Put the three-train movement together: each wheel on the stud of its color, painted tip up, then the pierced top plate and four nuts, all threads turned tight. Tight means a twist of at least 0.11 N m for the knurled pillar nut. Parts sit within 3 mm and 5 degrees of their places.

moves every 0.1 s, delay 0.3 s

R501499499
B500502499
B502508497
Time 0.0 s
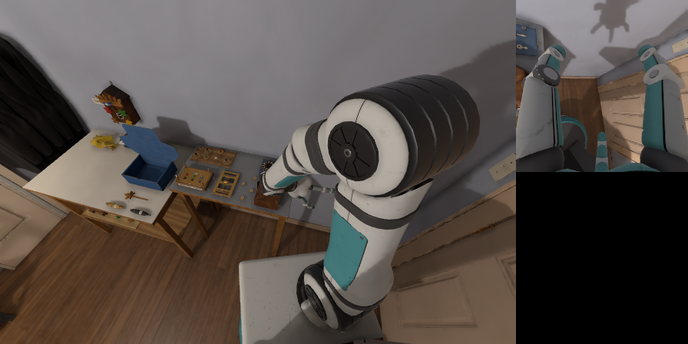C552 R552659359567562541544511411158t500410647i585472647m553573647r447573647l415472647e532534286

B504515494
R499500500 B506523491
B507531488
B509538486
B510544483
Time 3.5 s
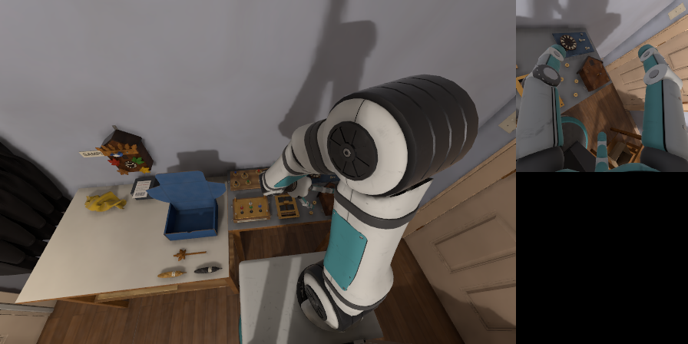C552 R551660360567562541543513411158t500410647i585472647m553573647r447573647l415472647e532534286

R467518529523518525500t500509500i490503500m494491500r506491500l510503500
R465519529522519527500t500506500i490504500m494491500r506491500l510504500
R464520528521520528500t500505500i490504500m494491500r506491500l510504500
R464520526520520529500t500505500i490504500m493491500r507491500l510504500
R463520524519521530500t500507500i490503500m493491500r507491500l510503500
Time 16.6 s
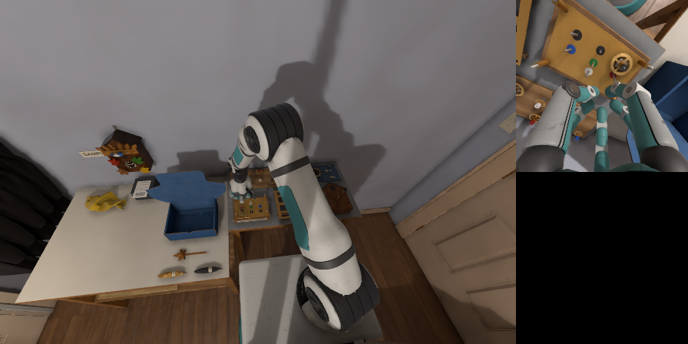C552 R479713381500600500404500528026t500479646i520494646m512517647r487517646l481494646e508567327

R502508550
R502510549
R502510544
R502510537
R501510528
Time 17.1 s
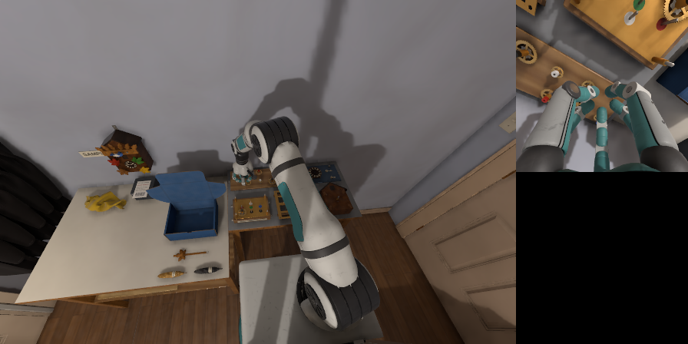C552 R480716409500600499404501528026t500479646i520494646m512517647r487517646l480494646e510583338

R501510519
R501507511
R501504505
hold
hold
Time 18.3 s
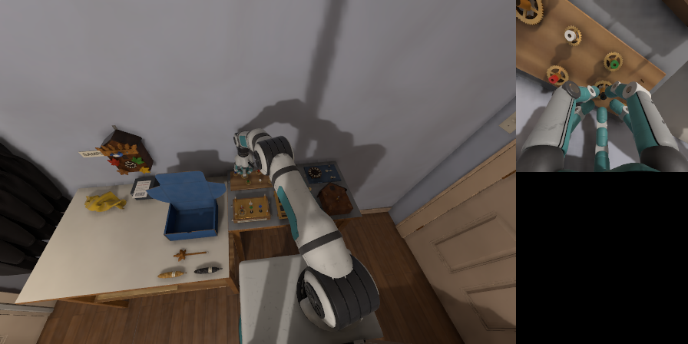C552 R480723426500600500404500528026t500479646i520494646m512517647r487517646l480494646e511605346

R501503498t500505500i495502500m497496500r503496500l505501500
Rt500501499i499501499m499498499r501499499l501500499
Rt500505497i495502496m496494496r505494496l507502496
Rt500510495i487504492m491488492r509488492l514505492
R501497500t500514492i481506488m488483487r513483487l520507488
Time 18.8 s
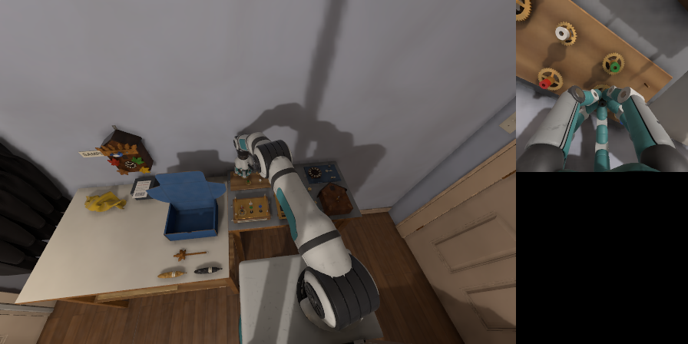C552 R480728426500600500404500528013t500486646i512496647m509512647r491512647l486495646e510609346

R501494500l518506489
R501489499r511484488
R502484497m489485488l517506488
R503480488r510484488
R505478478
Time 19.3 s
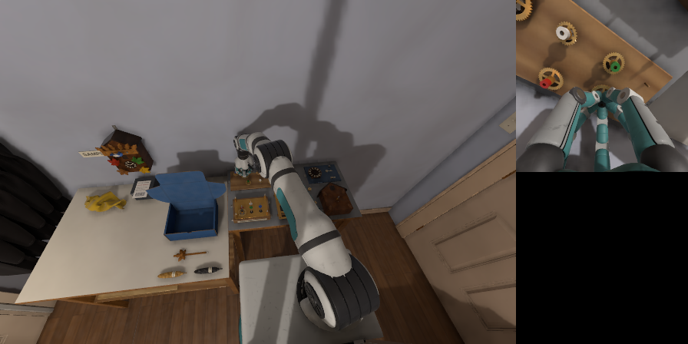C552 R480727426500600500404500528007t500489645i510497645m507509645r494509645l490496645e511608346

R507479464
R509481454
R510484449
R511486447
R511488446
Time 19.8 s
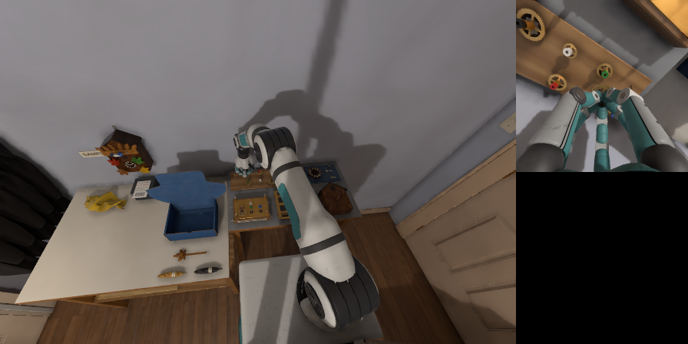C552 R481718417500600501404500528007t500489645i510497645m507509645r494509645l490496645e511592342

R511489446
R511492447
R510494448
R509497453
R509501460t500513492r510484488l517507488
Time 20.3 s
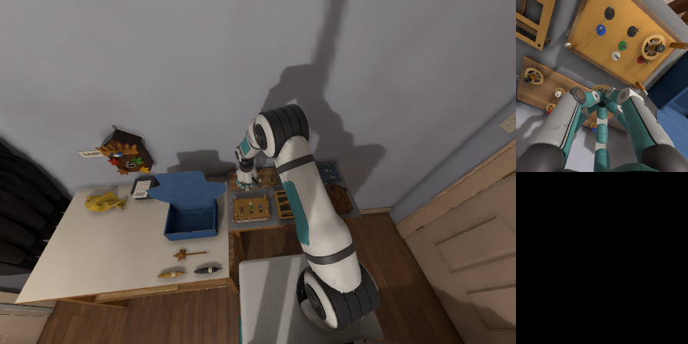C552 R486711390500600501404500528007t500489645i510497645m507509645r494509645l490496645e512569331

R507505471
R505507481
R503506490
R501504496
hold
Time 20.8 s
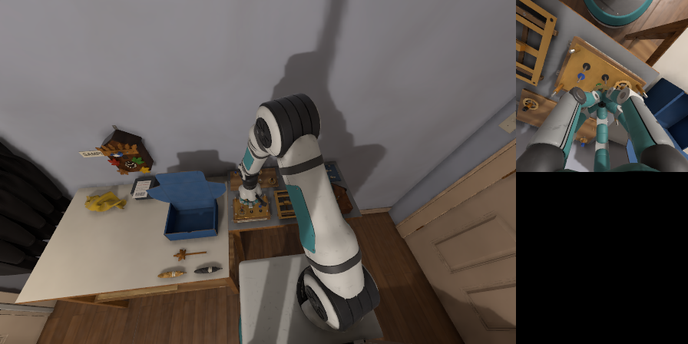C552 R490711367500600501404500528007t500489645i510497645m507509645r494509645l490496645e513559323

R501500499
hold
hold
hold
hold
R501500499
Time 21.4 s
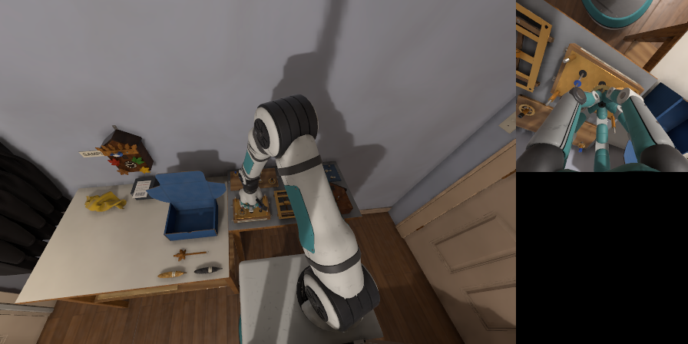C552 R491713365500600500404500528007t500489645i510497645m507509645r494509645l490496645e512560323

R502502499
R502503499
R501504499
R501504499
R501504499i484505489m490484488r509483488l517508488
R501504499
R501504499
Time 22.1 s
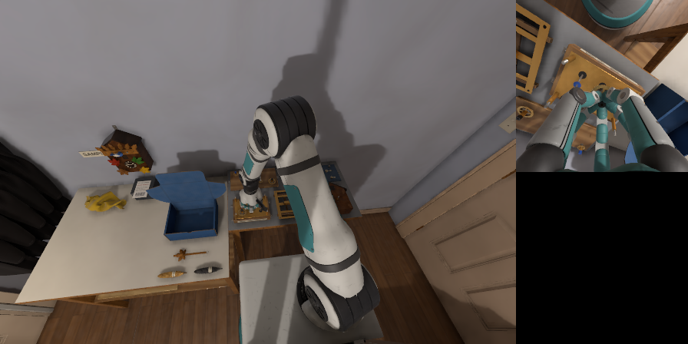C552 R491715365500600500404500528007t500489645i510497645m507509645r494509645l490496645e512561324

R501504499
R501505499
R501505499
R501504499
R501504499
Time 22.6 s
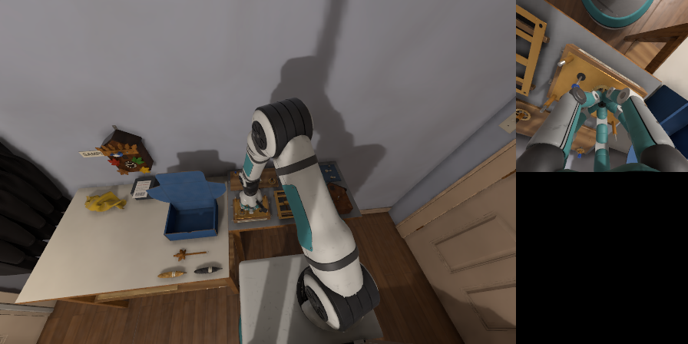C552 R491718365500600500404500528007t500489645i510497645m507509645r493509645l490496645e511563325

R501504499
R502504499
R502504499
R501504499
R501504499
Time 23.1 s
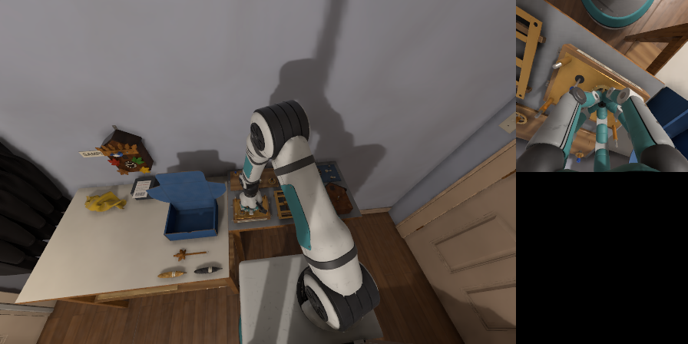C552 R491721365500600500404500528007t500489645i510497645m507509645r493509645l490496645e510565327

R501504499
R501503499m489486488
R501499499
hold
hold
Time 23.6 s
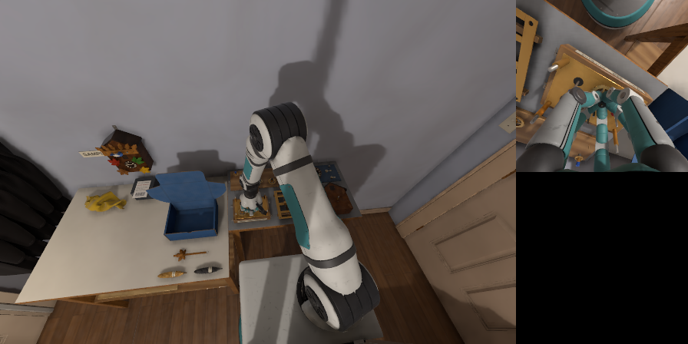C552 R491723365500600500404500528007t500489645i510497645m507509645r493509645l490497645e510567328

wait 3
Rt501512493i486505491m491487491r508485490l516507489
Rt500506497i493502496m496494496r504493496l508503495
Rt500499500i500499500m499500500r500499500l500500501
Rm500500499r500501500l499500500
Ri501500500m500500499
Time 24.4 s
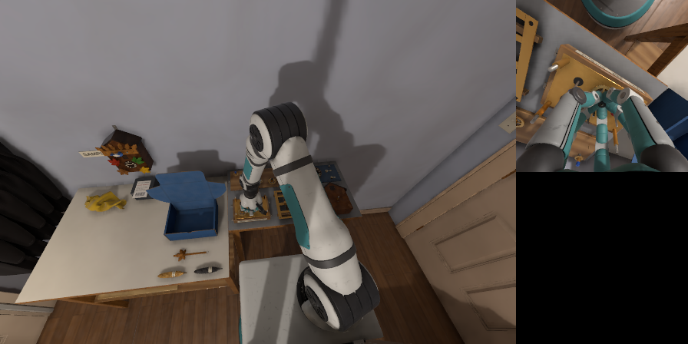C552 R491723365500600500404500528007t500489645i510497645m507509645r493509645l490496645e510567328

Rt500500499m500500499r500500499l500500499
Ri500500499
hold
R501493500t500497500i503499499m502502500r498502499l497499499
R502485500t500494501i507498500m504506500r495506500l493498500
R507477508t500493501i508497501m505506501l491498501
R513473519i506498502m503504501r497504501l494498501
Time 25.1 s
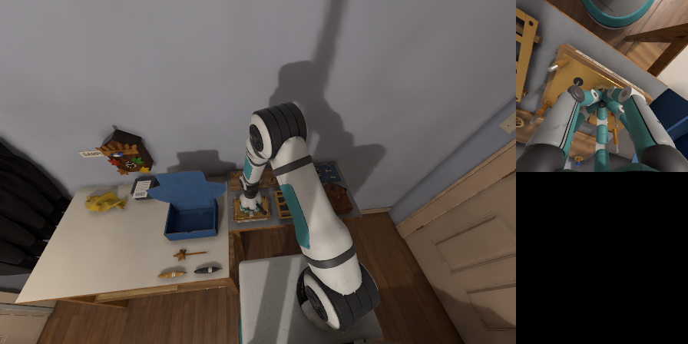C552 R491723365500600500404500528011t500487645i512496645m508511645r492511646l488496646e510567328

R519477531r499502501l497499501
R523484539
R525491544
R526496545t500499500
R527500544
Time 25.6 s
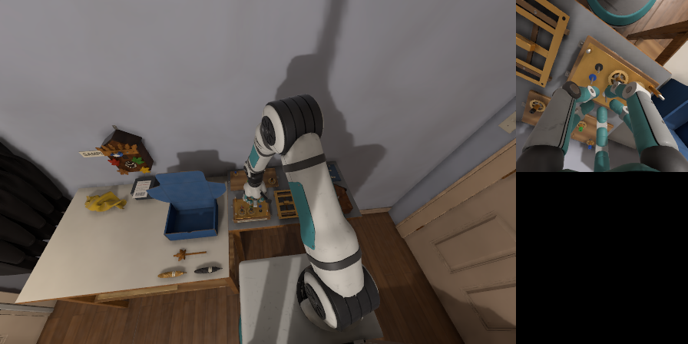C552 R497712375500600500404500528025t500480646i520494646m512516646r488517646l480493646e516561326

R527503544
R526507543
R525511542
R522515536
R518518529
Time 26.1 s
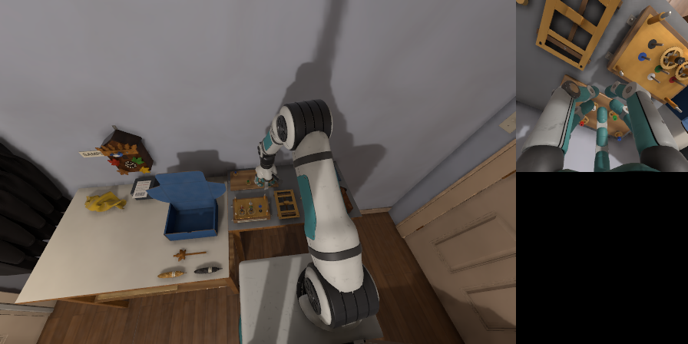C552 R510712399500600500404500528026t500479646i520494646m512517646r488517646l480493646e524569335

R512517519
R507515510
R504510504
R502506501
hold
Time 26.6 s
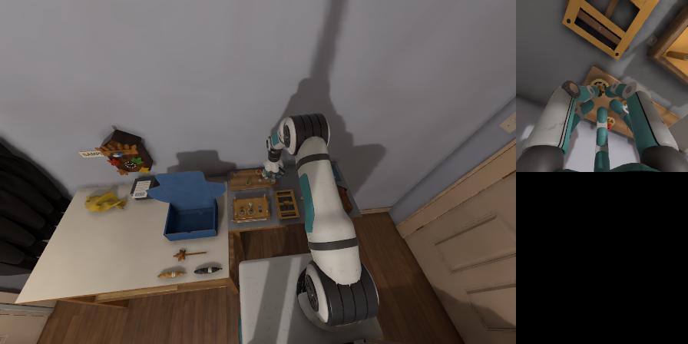C552 R519721415500600500404500528026t500479646i520494646m512517646r488517646l480493646e530584344

hold
hold
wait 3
R501506500
R500512500t500503500i496501500m498498500r502497500l503501500
R500512499t500507500i493502500m496495500r504494500l507502500
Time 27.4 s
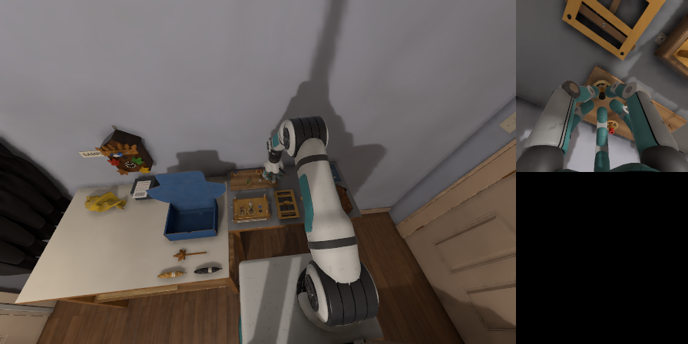C552 R520723416500600500404500528026t500479646i520494646m512517646r488517646l480493646e530587346

R501507500t500510500i491503500m494492500r506492500l510503500
R501503499t500503499i495502498m497496498r503496498l505502498
Rt500500501i499500500m500499500r500499500l501500500
Rt500501500i498501500m499499500r501498500l501501500
Rt500502499i497501499m499498499r502498499l503501499
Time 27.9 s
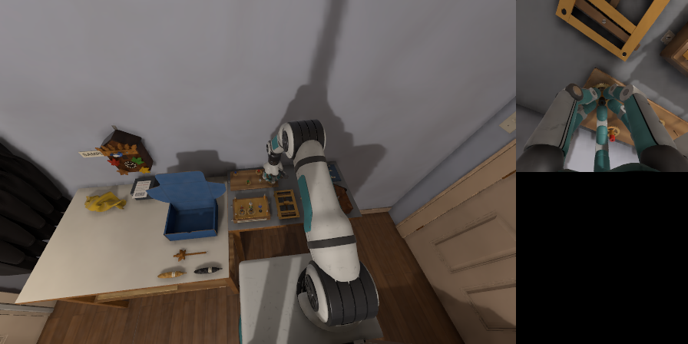C552 R520728416500600500404500528015t500485646i515495647m509513647r491513647l485495647e530590347

R501498499t500508496i488504494m493490494r507490494l512504494
R501495499t500513492i482506488m489485488r511485488l518506488
R501490499t500513492i480506486m488484487r512484487l519506487
R501484498i481506487m489486489
R500477494500499500500
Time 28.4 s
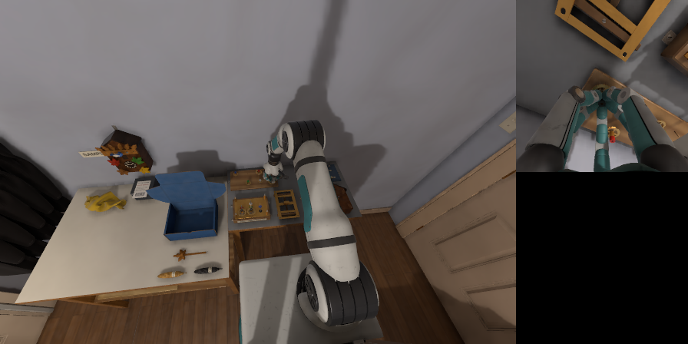C552 R520728416500600500404500528009t500488646i512496646m507510645r493510646l488496646e530591347

R498472489i482505488
R493471477500498500500l518505488
R489472465500497500500
R487476456499496500500
R486480453499495500500
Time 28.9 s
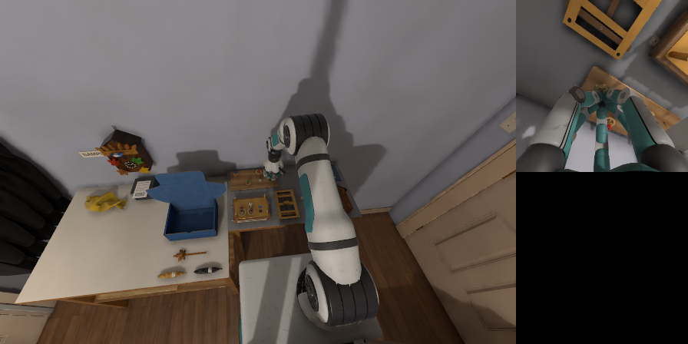C552 R519719414500600500404500527006t500489645i511497645m507508645r493508645l489497645e530582344

R485486452500495500500
R484490451500496501500i481504488m488487489r511486489l518504488
R485495451499496501500
R486499453499496500500
R487505458499496500500
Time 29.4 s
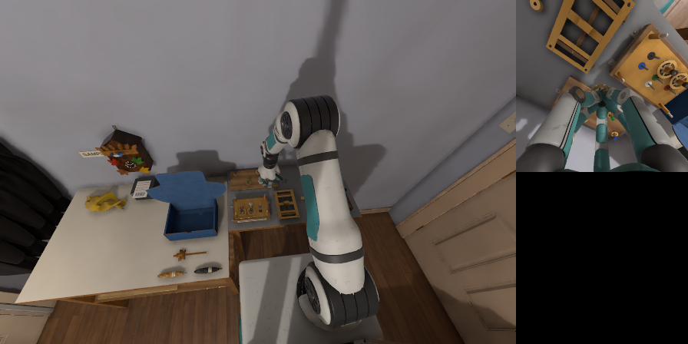C552 R511707392500600501402500519006t500489645i511497645m507508645r493508645l489497645e526563331

R490510466500497500500
R494513478
R498513488499499500500
R500510495
R500505498
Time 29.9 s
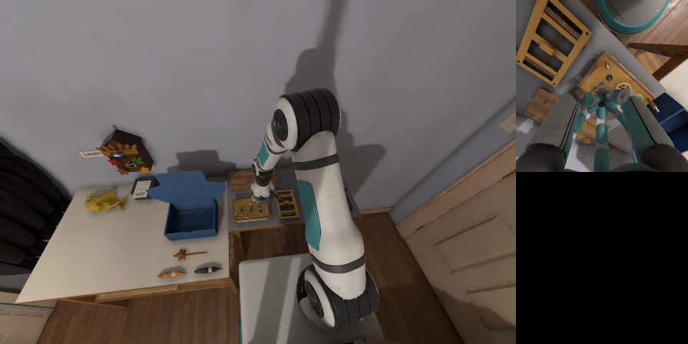C552 R504709369500600500401500513006t500489645i511497645m506508645r493508645l489496645e521556323

Ri481503488r512487489
hold
hold
hold
hold
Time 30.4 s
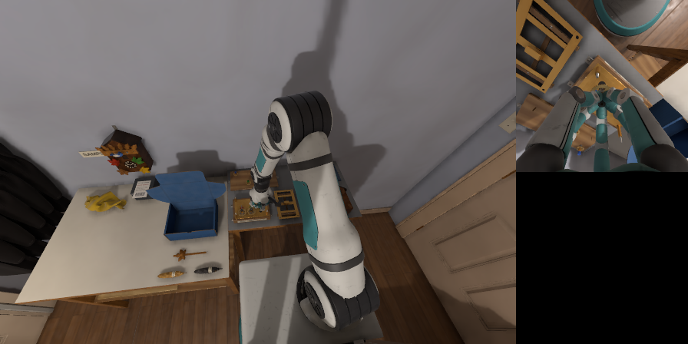C552 R503713366500600500401501512006t500489645i511497645m506508645r493508645l489496645e519559325

R501500500
R501501500501500501500
R501502500
R502503499
R501504499
R501504499
R501504499
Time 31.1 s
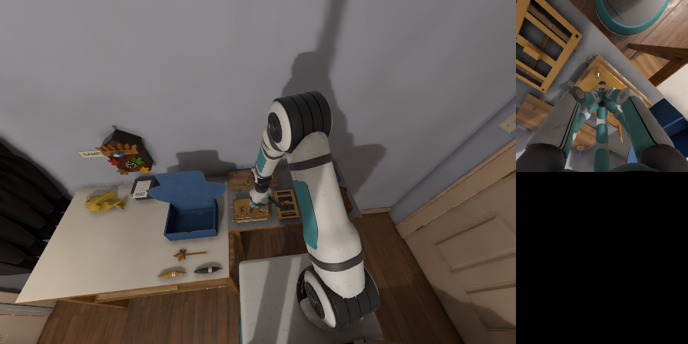C552 R503714366500600500401500512006t500489645i510497645m506508645r494508645l489496645e519559325

R501504499
R501504499
R501504499
R501504500
R501504500
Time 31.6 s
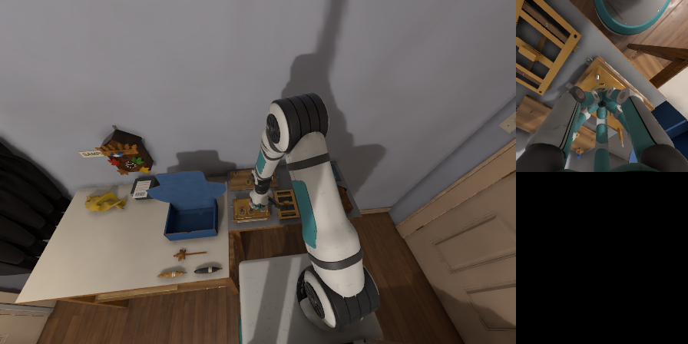C552 R503717366500600500401500512006t500489645i510497645m506508645r494508645l489496645e518561327

R501504499
R501504499
R501505499
R501505499
R501504500
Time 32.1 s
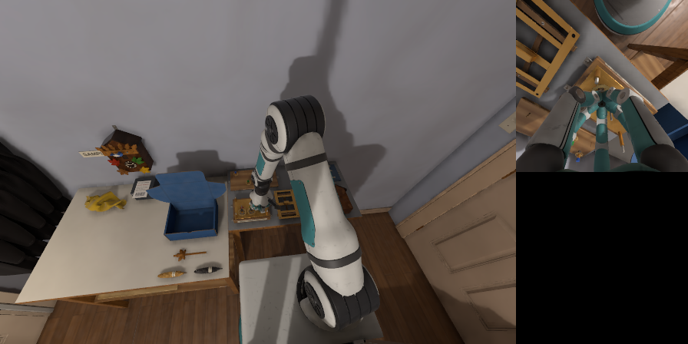C552 R503720366500600500401500512006t500489645i510497645m507508645r494508645l489496645e517563328

R501504499
R502504499
R502504499i481503487l519504488
R501503499
R501499499
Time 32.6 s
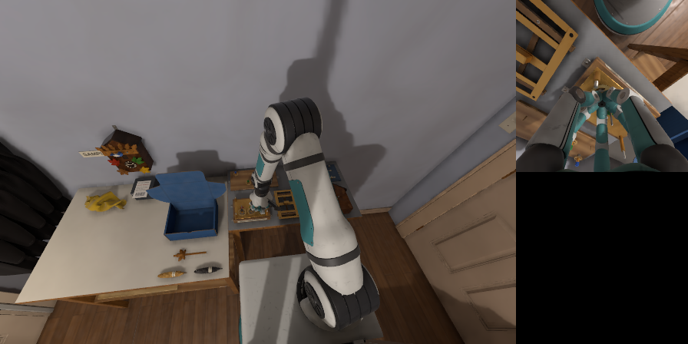C552 R503722366500600500401500512006t500489645i510497646m507508645r494508645l489496645e517565330

hold
hold
hold
hold
hold
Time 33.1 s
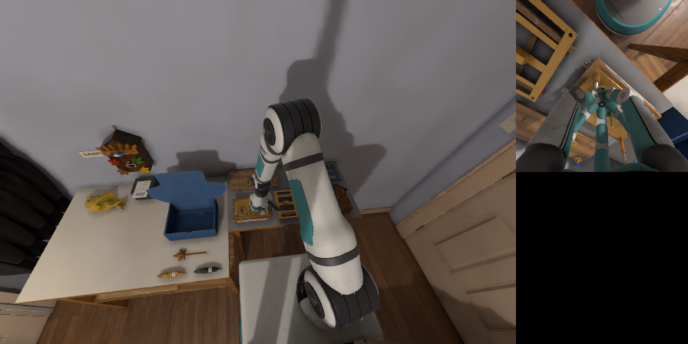C552 R503723366500600500401500512006t500489645i510496645m507508645r494508645l489496645e517566331

Rt500508496i486502492m491491493r508491493l513504492
Rt500502499i496501498m497497498r503497498l504501498
Rt500499500i501500500m500501500r500501500l499500500
hold
Rm500500499r500500499
hold
hold
Rl501500499
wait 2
Rt500501499
Rl502500500
Rr501498500
hold
Rl502500499
R501494500t500497500i503499500m502502500r499502499l498498499
R501487500t500493500i506498500m504505500r496506499l494497499
R498480507t500491500i507498500m504506501r495508500l492497500
R493475519t500495501r496506501l494499501
R488479533i503499501r498503502
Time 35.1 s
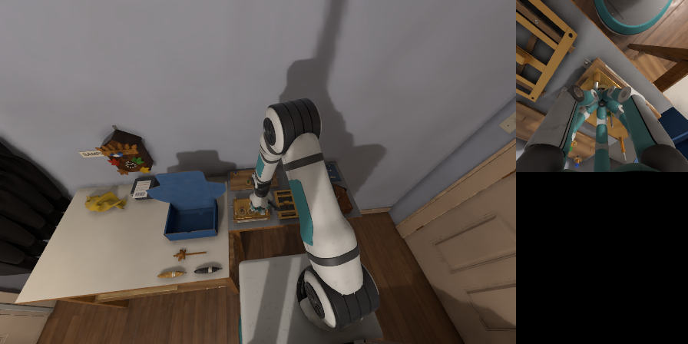C552 R503722366500600500401500512010t500486645i513496646m508510645r492510646l488495646e517565330

R485488542t500500501m501502501l499501501
R483497547t500500501
R483503548
R483506546
R484509545
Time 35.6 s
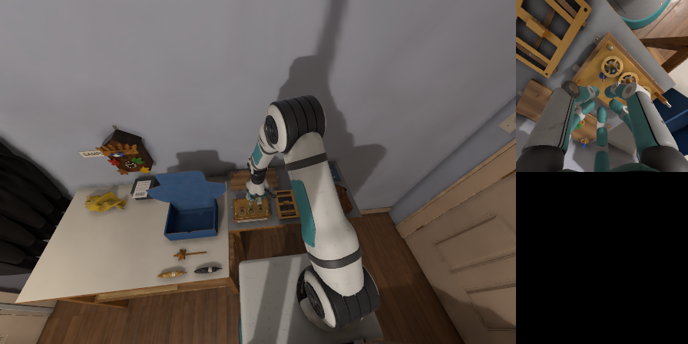C552 R498713379500600500401500512026t500479646i520494646m512516646r488517647l480493646e517563329

R485511540
R488512534
R491511525
R495509517
R497507509
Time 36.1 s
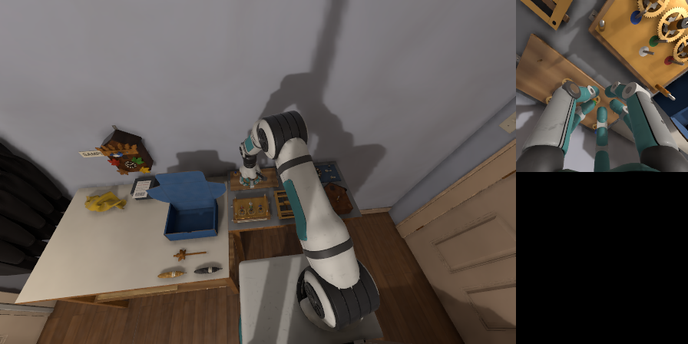C552 R488717404500600500401500512026t500479647i520494647m512517646r488517647l480494646e514580338

R500504503
R501502500
hold
hold
hold
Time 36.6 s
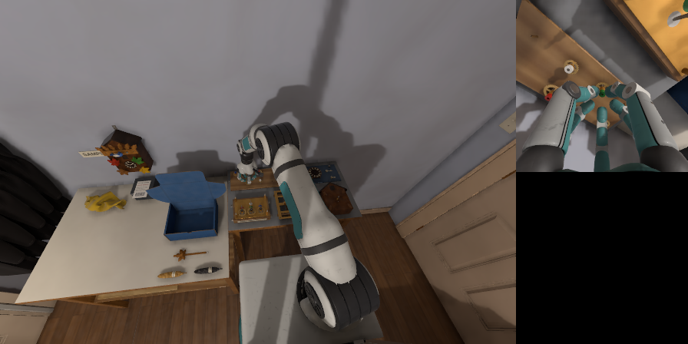C552 R485722412500600500401500512026t500479647i520494647m512517646r488517647l480494646e512590342

hold
R501506499t500502500i498500500m499499500r501498500l502500500
R500512499t500506500i495502500m497496500r503496500l505502500
R500512499t500505500m495493500r503495500l508503500
R501507499500500500500t500505500i495502500m497496500r503495500l505502500
Rt500505500i495501500m497496500r504495500l505502500
